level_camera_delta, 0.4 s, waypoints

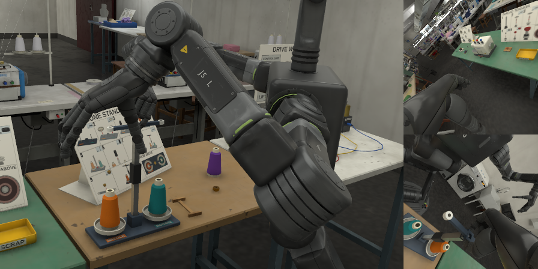R -155 374 1153, -27 94 -20, 58 -1 -81, 9, tips 15 29 124, 15 63 125, 7 45 63, -10 43 56, -22 42 51. L -141 259 666, 0 100 1, 99 -1 15, 96, tips 15 12 123, 21 -106 124, 4 -106 125, -13 -107 122, -28 -104 102. Base. Camera 711, 2 32 95, 100 -7 0

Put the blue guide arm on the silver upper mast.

R500509500500500500491t501515495i502485495m500500500r500500500l500500500 L500500500 B500500500
